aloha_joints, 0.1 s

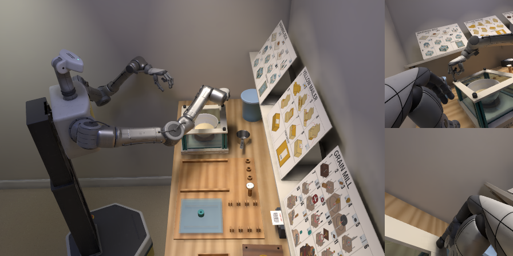R joints 70 18 -41 55 72 -48 -18, 860 39 186, 20 26 -94, 56 76 33, 0, tips 23 48 87, 19 52 134, 6 47 80, -11 43 71. L joints 16 42 7 127 72 -68 13, 587 265 237, 20 -53 -83, -80 40 -44, 40, tips 14 -23 134, 26 -79 135, 7 -79 135, -11 -43 71. Torso joints 773. Base. Camera 139 -1576 1432, 24 74 -63, 93 -35 -6
[0.286, 0.741, 0.115, 2.221, 1.259, -1.195, 0.226, 0.39, 0.014, -0.023, 0.134, 0.026, -0.079, 0.135, 0.007, -0.079, 0.135, -0.011, -0.043, 0.071, 1.223, 0.310, -0.713, 0.968, 1.248, -0.832, -0.317, 0.00, 0.023, 0.048, 0.087, 0.019, 0.052, 0.134, 0.006, 0.047, 0.080, -0.011, 0.043, 0.071, 0.773, 0.000, 0.000, 0.000]

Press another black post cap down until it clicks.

[0.288, 0.742, 0.115, 2.220, 1.259, -1.196, 0.227, 0.39, 0.014, -0.023, 0.134, 0.026, -0.079, 0.135, 0.007, -0.079, 0.135, -0.011, -0.043, 0.071, 1.228, 0.312, -0.714, 0.970, 1.247, -0.847, -0.308, 0.00, 0.022, 0.048, 0.088, 0.019, 0.052, 0.135, 0.006, 0.047, 0.080, -0.011, 0.043, 0.071, 0.772, 0.000, 0.000, 0.000]
